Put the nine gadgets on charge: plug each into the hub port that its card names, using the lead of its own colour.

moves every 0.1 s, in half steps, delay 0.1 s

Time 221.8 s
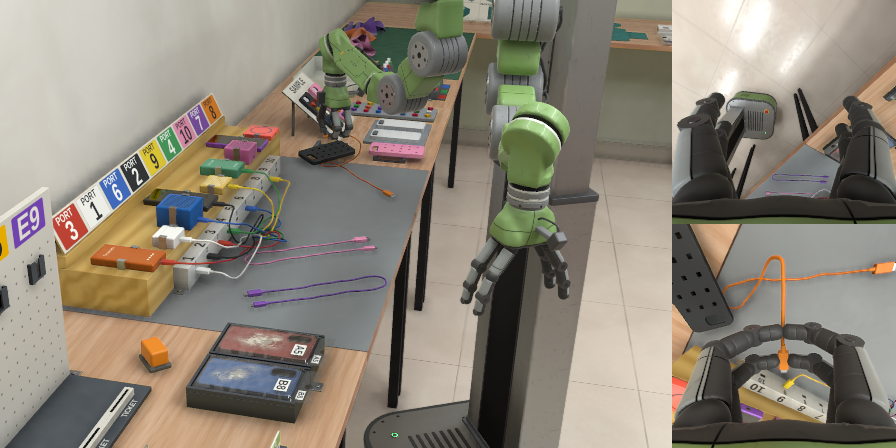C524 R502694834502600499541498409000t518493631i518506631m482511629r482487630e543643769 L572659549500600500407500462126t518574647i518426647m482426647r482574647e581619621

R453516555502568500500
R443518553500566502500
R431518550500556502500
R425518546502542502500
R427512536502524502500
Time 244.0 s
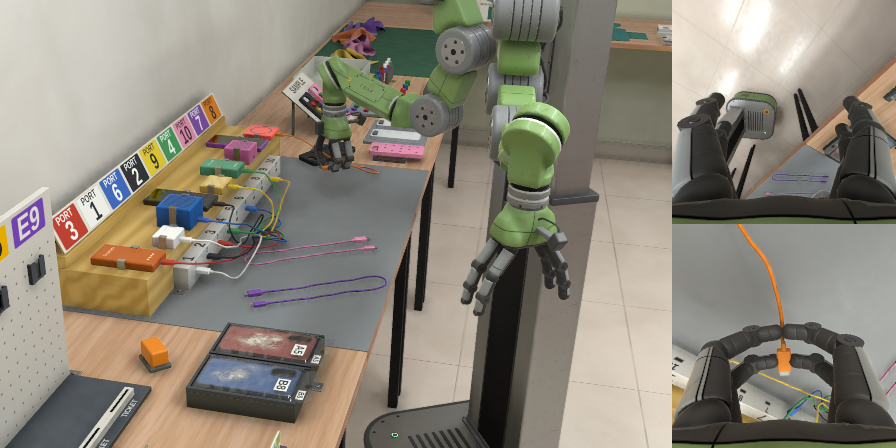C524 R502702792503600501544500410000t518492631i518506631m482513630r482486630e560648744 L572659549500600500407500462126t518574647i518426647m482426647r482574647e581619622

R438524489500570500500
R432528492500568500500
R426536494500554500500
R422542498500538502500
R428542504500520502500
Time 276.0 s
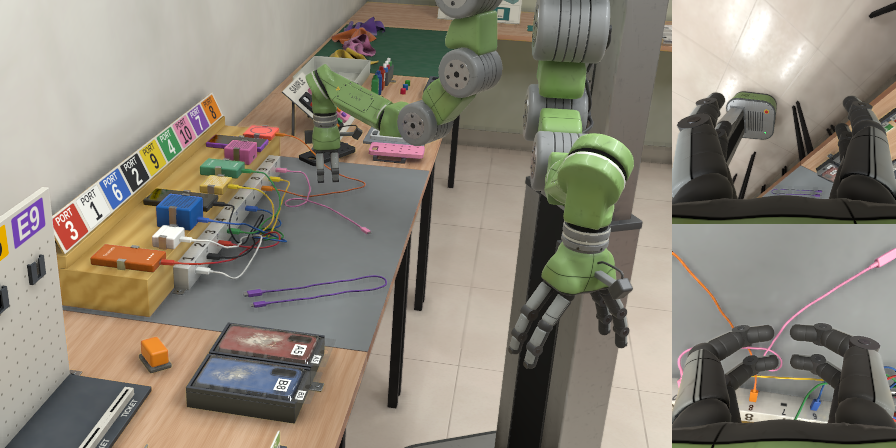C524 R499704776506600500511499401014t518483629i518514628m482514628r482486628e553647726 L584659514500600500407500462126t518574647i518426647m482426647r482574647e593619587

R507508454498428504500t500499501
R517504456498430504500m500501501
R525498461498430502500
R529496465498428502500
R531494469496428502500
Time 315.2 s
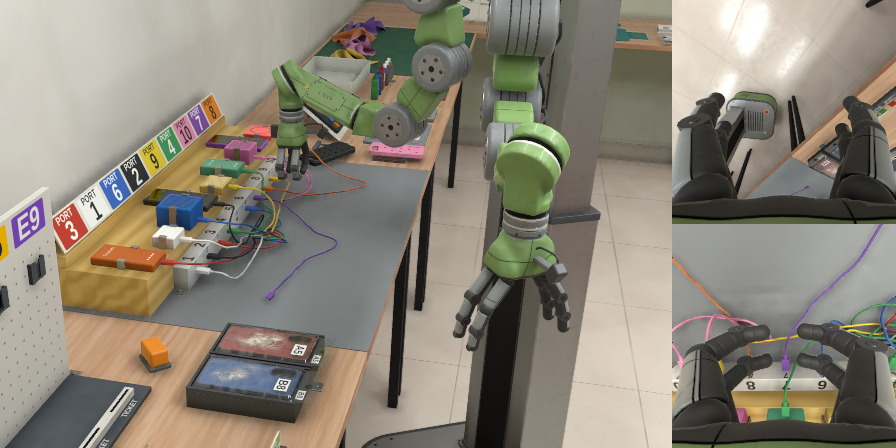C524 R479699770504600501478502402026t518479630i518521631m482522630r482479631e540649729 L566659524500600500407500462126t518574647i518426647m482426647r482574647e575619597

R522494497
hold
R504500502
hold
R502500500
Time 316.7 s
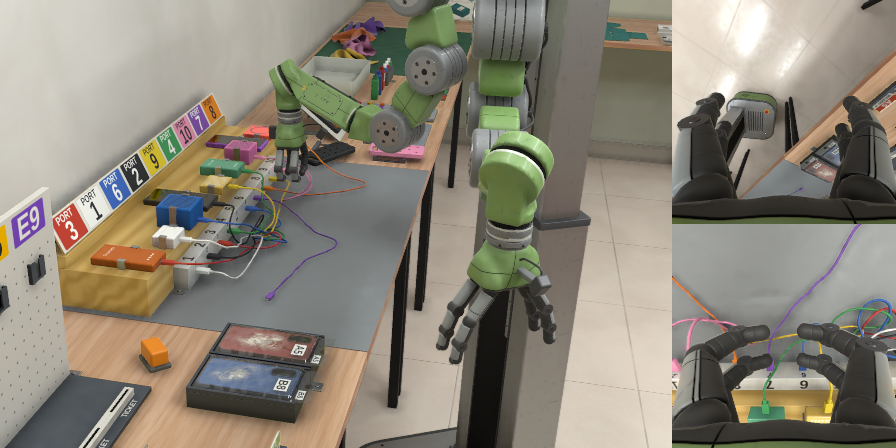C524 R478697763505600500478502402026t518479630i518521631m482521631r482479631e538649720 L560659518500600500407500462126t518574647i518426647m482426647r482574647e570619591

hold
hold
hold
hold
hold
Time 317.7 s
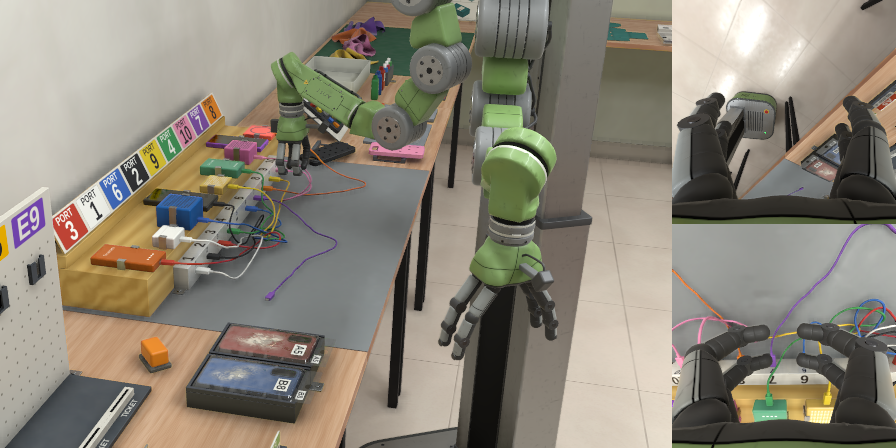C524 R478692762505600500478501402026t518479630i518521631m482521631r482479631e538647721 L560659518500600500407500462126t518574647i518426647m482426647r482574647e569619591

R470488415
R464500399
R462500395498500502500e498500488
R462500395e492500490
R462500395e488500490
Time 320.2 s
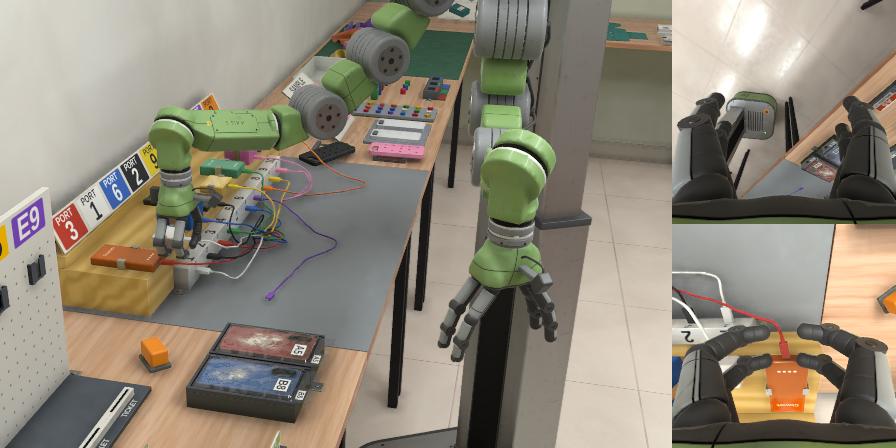C524 R427693647500600500479500402026t518479630i518521631m482521631r482479631e494631686 L560659518500600500407500462126t518574647i518426647m482426647r482574647e570619591

hold
hold
R500506506500498500500
R498512508500496500500
R498516508500490502500
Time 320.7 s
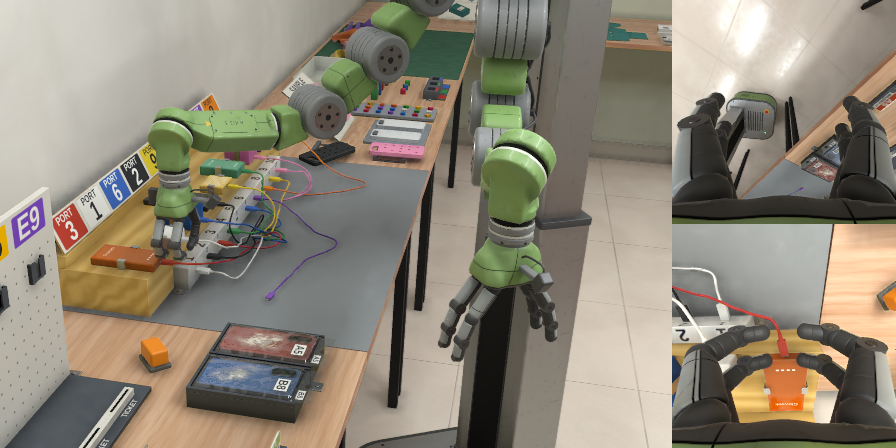C524 R426694647500600500480500402026t518479630i518521631m482521631r482479631e493631686 L560659518500600500407500462126t518574647i518426647m482426647r482574647e570619591

R498516508500486506500
R502516508500484506500
R502514504500486506500
R502514504502488506500
R502514504502490506500
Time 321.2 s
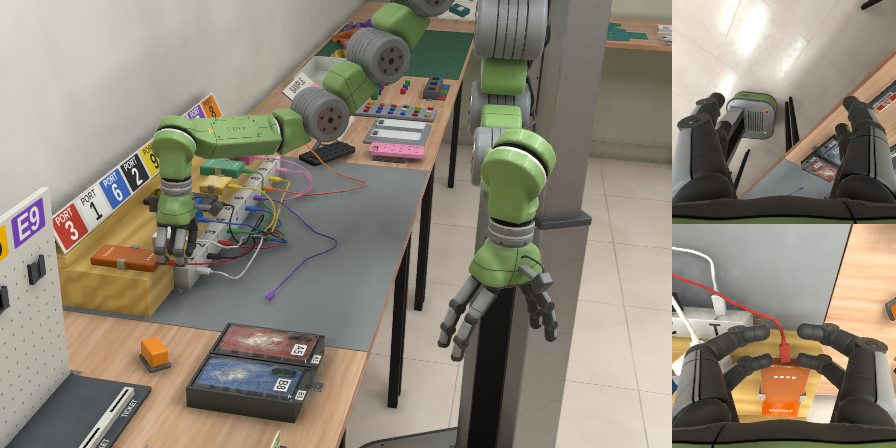C524 R425699648496600500491500400026t518479630i518521631m482521631r482479631e495632687 L560659518500600500407500462126t518574647i518426647m482426647r482574647e570619591

R502510502
R502506502
R500502502498500502500
hold
hold
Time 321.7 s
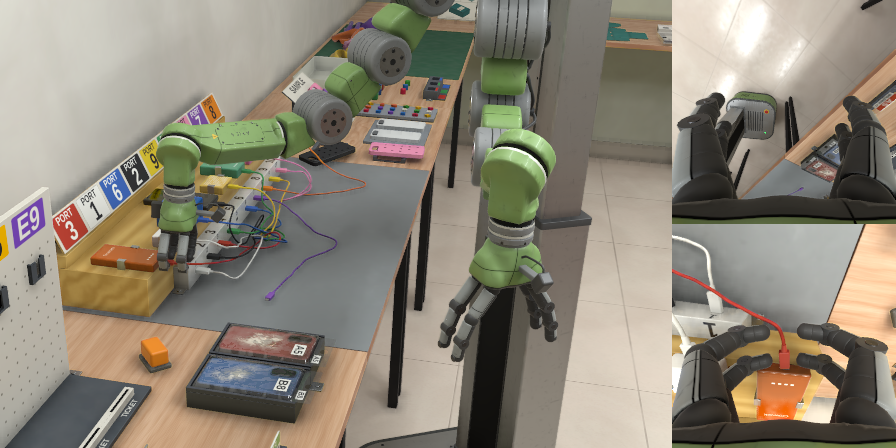C524 R425701648493600501495500400026t518479630i518521631m482521631r482479631e496634687 L560659518500600500407500462126t518574647i518426647m482426647r482574647e570619591

Rt500502500i500497500m500497500r500503500
Rt500504500i500495500m500495500r500505500
Rt500504500i500495500m500495500
Rt500504500i500495500m500495500r500505500
Ri500495500m500495500r500505500
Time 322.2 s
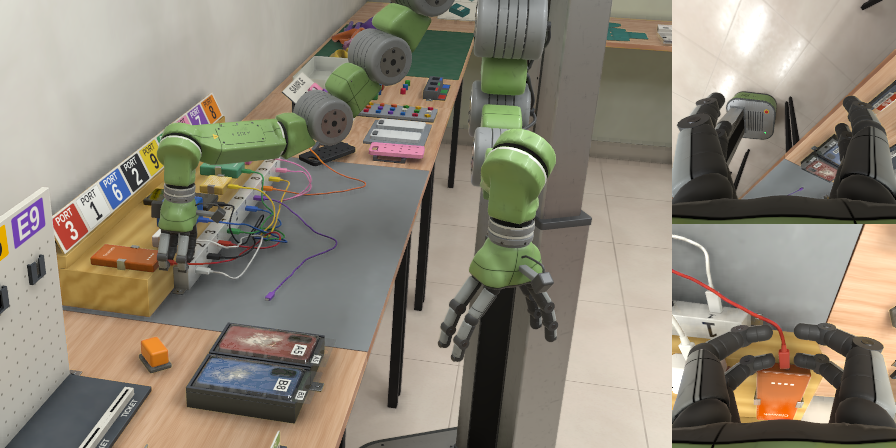C524 R425701648493600500495500400018t518482630i518517631m482518631r482482631e497634687 L560659518500600500407500462126t518574647i518426647m482426647r482574647e570619591

Rt500503500i500495500m500495500r500505500
Rt500503500i500495500m500495500r500505500
Rt500503500i500495500m500498500r500501500
Rt500504500i500495500m500500499r500499500
Rt500504500i500495500m500500499
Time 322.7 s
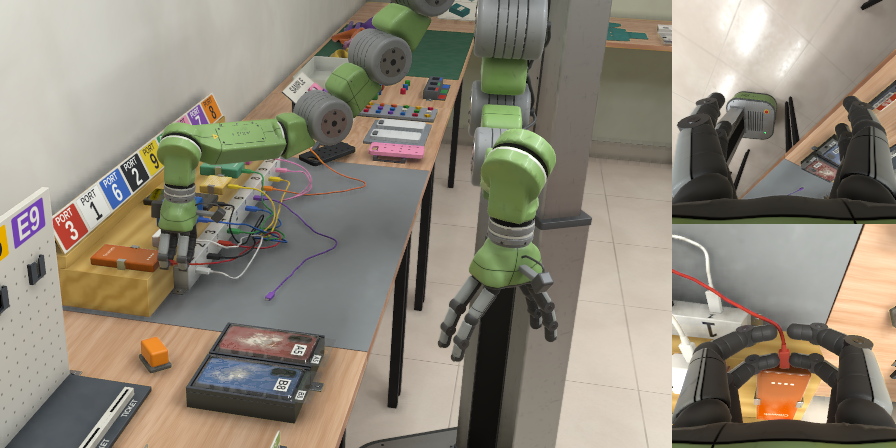C524 R425701648493600500495500400007t518487630i518510631m482513631r482487631e497634687 L560659518500600500407500462126t518574647i518426647m482426647r482574647e570619591

Rt500504500i500495499r500500499
Rt500504500i500495500
Rt500504500i500495500
Rt500505499i500494499
Rt500504496i500493495m500494497r500506497
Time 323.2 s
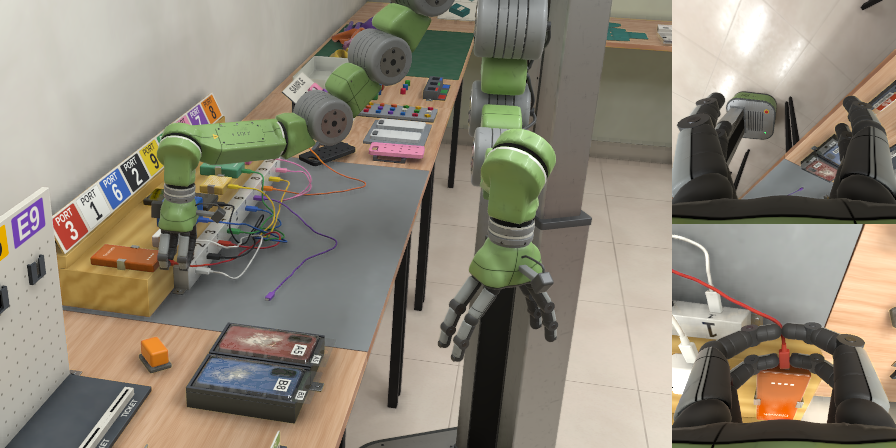C524 R425701648493600500495500400000t518490632i518505632m482513631r482486631e497634687 L560659518500600500407500462126t518574647i518426647m482426647r482574647e570619591

Rt500513490i500481485m500482489r500518489
Rt500520483i500471473m500472479r500528479
Rt500522481i500469470m500470476r500530476
hold
R502498504i500470471
hold
Rt501521482
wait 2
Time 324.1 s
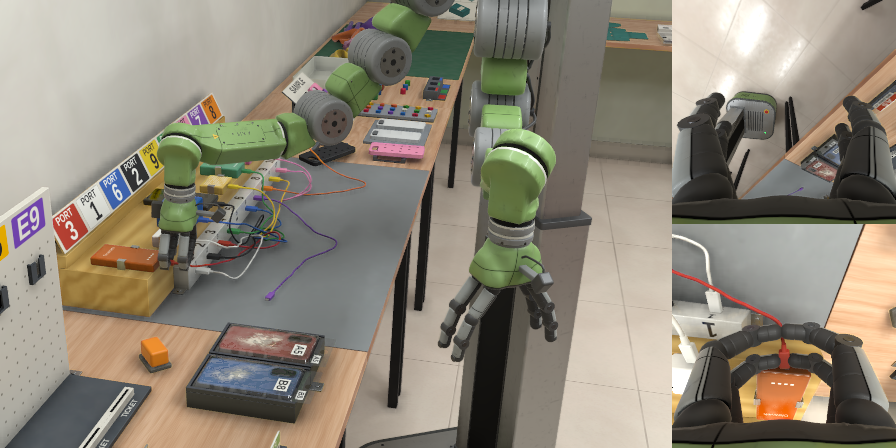C524 R425701648493600500495500400000t518492631i518504631m482512630r482488630e497634687 L560659518500600500407500462126t518574647i518426647m482426647r482574647e570619591

Rt500521483
hold
R504498504
hold
Rm500470475
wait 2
R500498498500520500500
R496498494500536500500
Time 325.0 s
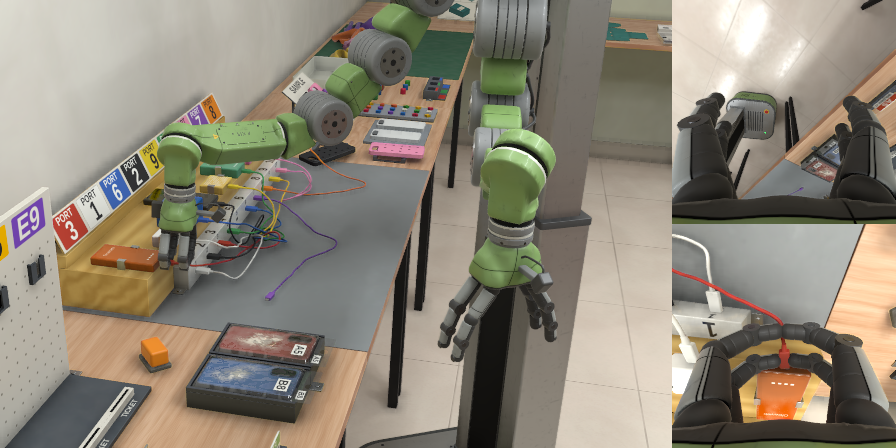C524 R425701648493600501491500400000t519493631i518504631m482512630r482488630e496634687 L560659518500600500407500462126t518574647i518426647m482426647r482574647e570619591

R490496496500530500500
R484496504
R480496508
R478496509
R476496509
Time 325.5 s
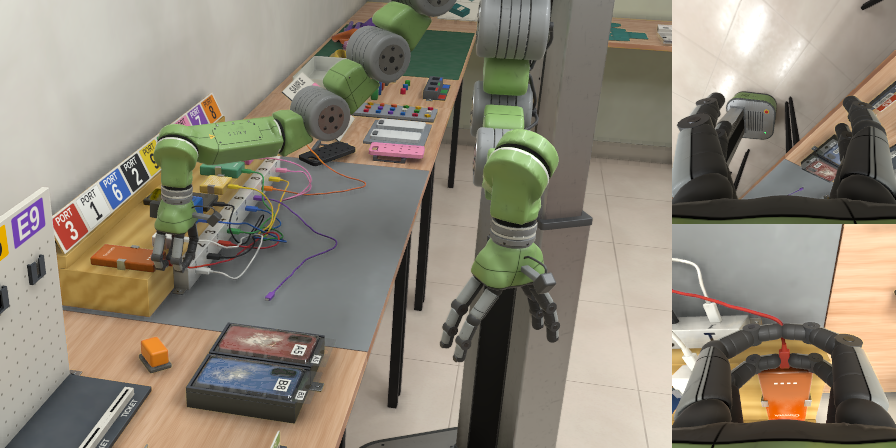C524 R425701647494600502479500402000t519493631i518504631m482512630r482488630e494631686 L561659517500600500407500462126t518574647i518426647m482426647r482574647e570619591

R480496508
R488498506
R496498504
R498496504
hold
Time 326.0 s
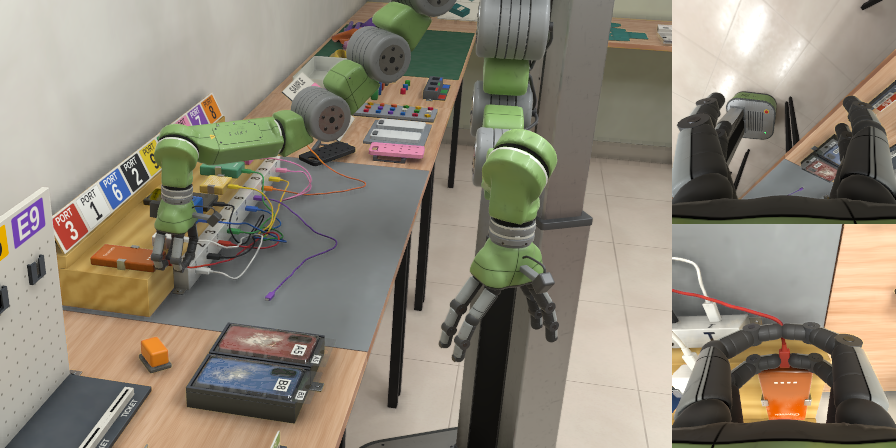C524 R425701647493600502479500402000t519493631i518504631m482512630r482488630e495632686 L560659518500600500407500462126t518574647i518426647m482426647r482574647e569619591

hold
hold
Rt499518485i500473475m500472478r500527479
Rt499507493i500487488m500484489r500515490
Rt500494498i500507497m500500498r500499498
Rt500489500i500515500m500507500r500492501
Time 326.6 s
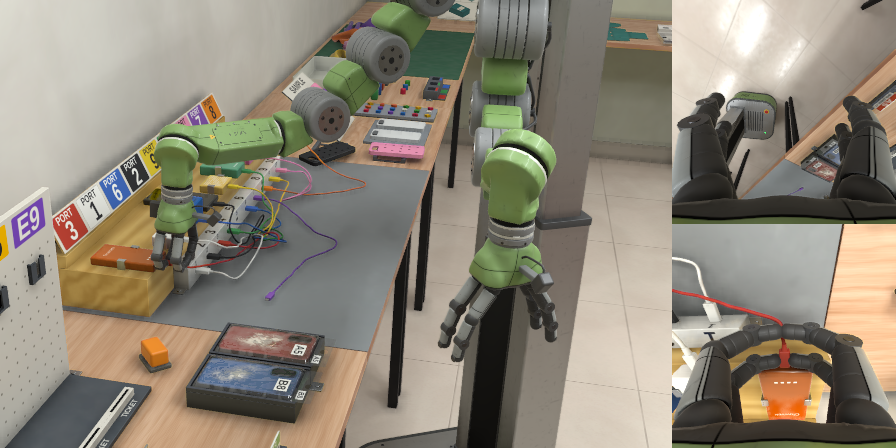C524 R425701647493600502479500402000t519492631i518504631m482512630r482489630e495632686 L560659518500600500407500462126t518574647i518426647m482426647r482574647e569619591

Rt500488501i500516500m500508500r500491501
Rt500492502i500512502m500508501r500492502
Rt500498501i500504501m500503501r500497501
Rt500501500
R508492500m500499500
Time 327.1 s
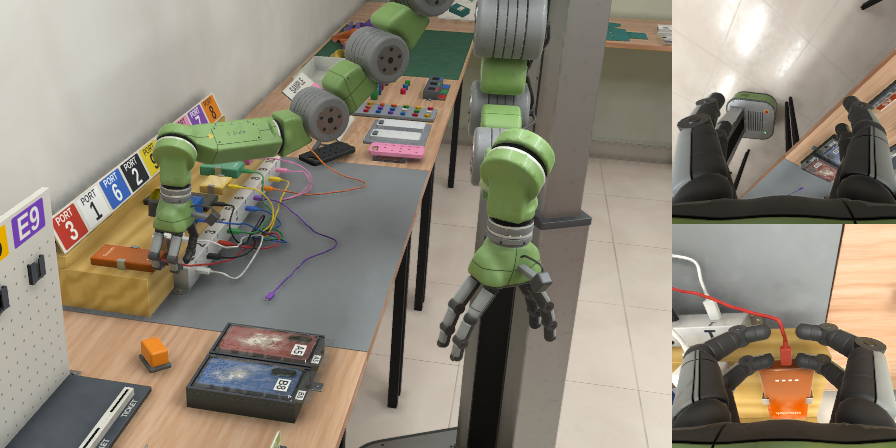C524 R424701648493600502478500402024t519480631i518520630m482520630r482480631e495632686 L560659518500600500407500462126t518574647i518426647m482426647r482574647e569619591

R512480500r500501500
R526468497m500499500
R544464495
R570468490500496498500
R592474488500486498500
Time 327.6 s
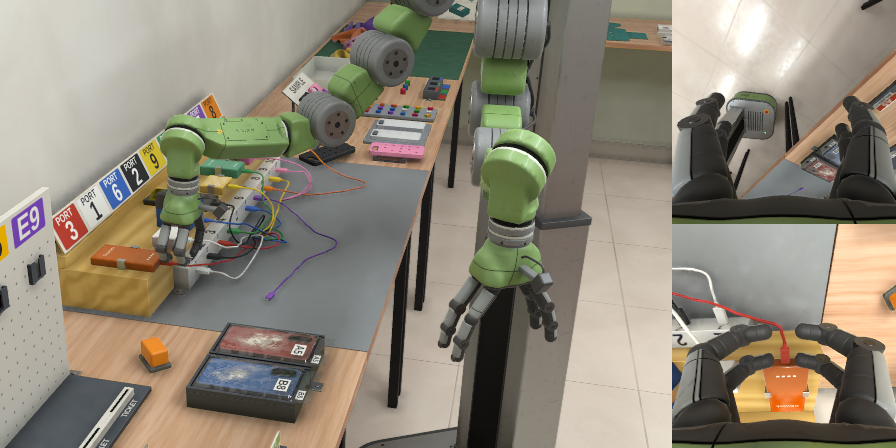C524 R429696646493600501478500402022t519481631i518519631m482519631r482481631e499635687 L560659518500600500407500462126t518574647i518426647m482426647r482574647e570619591

R600484496500470496500
R594496512500450496500
R581506526502436496500
R565514538502430496500
R555518543502430494500
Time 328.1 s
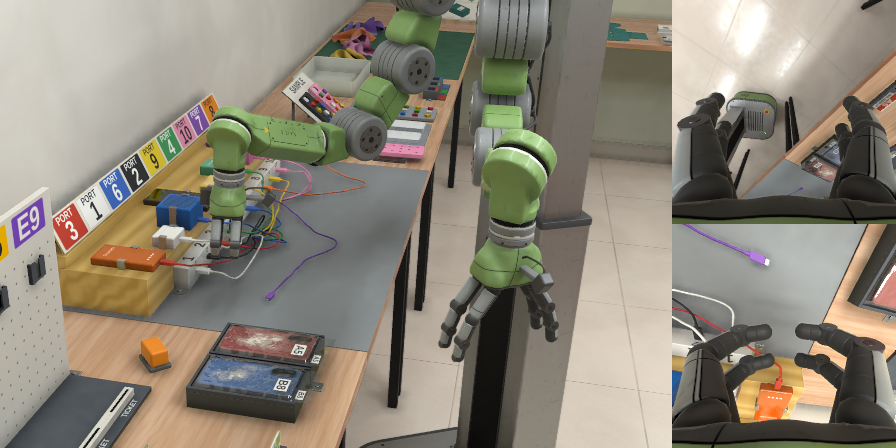C524 R452693647494600499511500401022t519481631i518519631m482519631r482481631e516645693 L560659518500600500407500462126t518574647i518426647m482426647r482574647e569619591

R551518543502430494500
R551520541502430496500
R551522541502430496500
R547530539504432498500
R543542533504436498500
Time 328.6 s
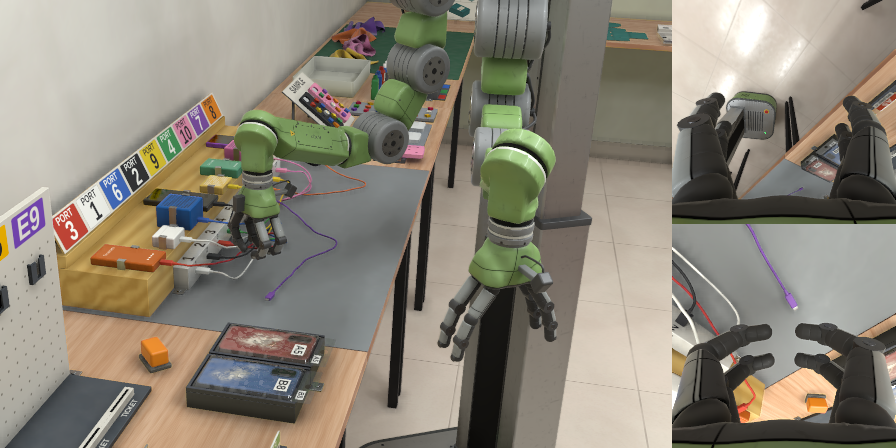C524 R466698657499600498568500426022t519481631i518519631m482519631r482481631e528649703 L560659518500600500407500462126t518574647i518426647m482426647r482574647e569619591

R533552525502444498500
R520556518500454498500
R512552512500468500500
R506540506500484500500
R502524504500494500500
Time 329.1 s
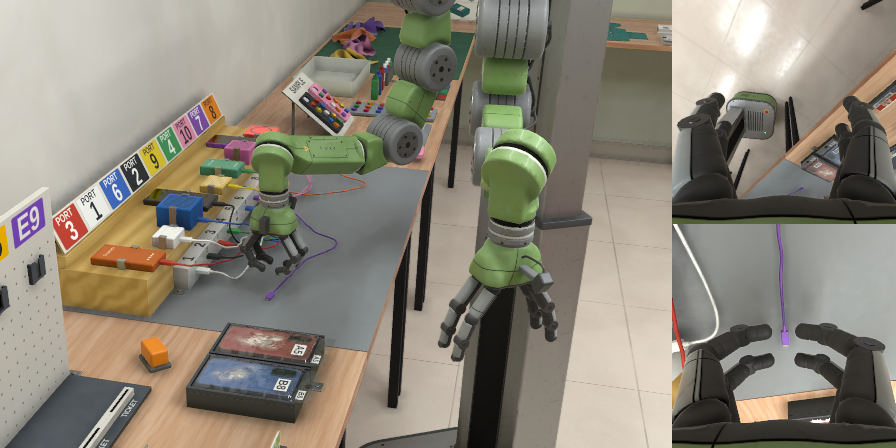C524 R473710662500600500593500464022t519481631i518519631m482519631r482481631e535652708 L560659518500600500407500462126t518574647i518426647m482426647r482574647e569619591

hold
hold
R502498502
hold
hold
hold
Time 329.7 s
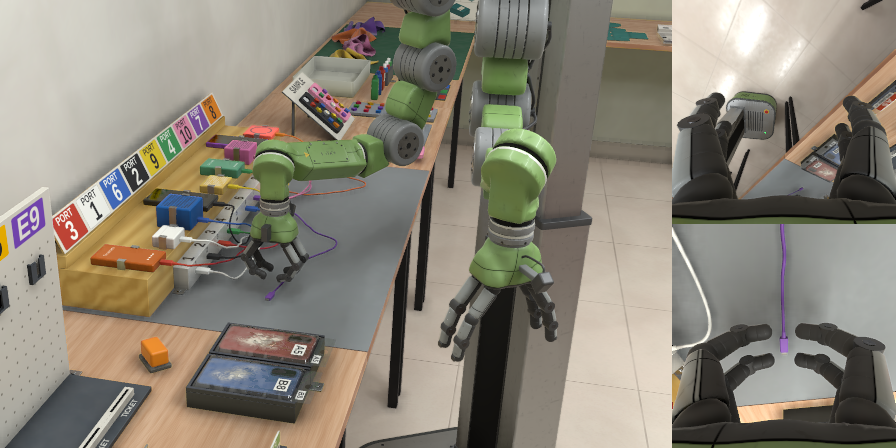C524 R473714663500600500594500467022t519481631i518519631m482519631r482481631e535652708 L560659518500600500407500462126t518574647i518426647m482426647r482574647e569619591

R500500500
hold
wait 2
R500512500
R498528498500500502500
R500534498
